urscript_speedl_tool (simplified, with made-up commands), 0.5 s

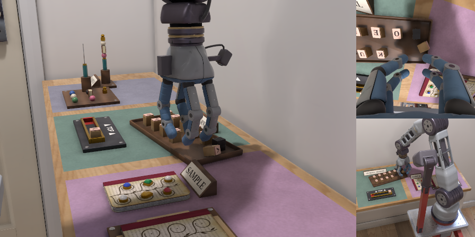R 14 236 665, 1 100 -6, 55 -5 -83, 29, tips 18 -23 147, 18 22 147, -18 23 147, -18 -22 146. Camera 288, 0 30 95, 100 1 0

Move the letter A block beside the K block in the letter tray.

speedl(in_tool([0.030, 0.035, -0.001, -0.40, -0.09, -0.72]), a=5)
rq_move(193)
set_thumb([0.000, 0.000, 0.000])
set_index([0.000, 0.000, 0.000])
set_middle([0.000, 0.000, 0.000])
set_ring([0.000, 0.000, 0.000])
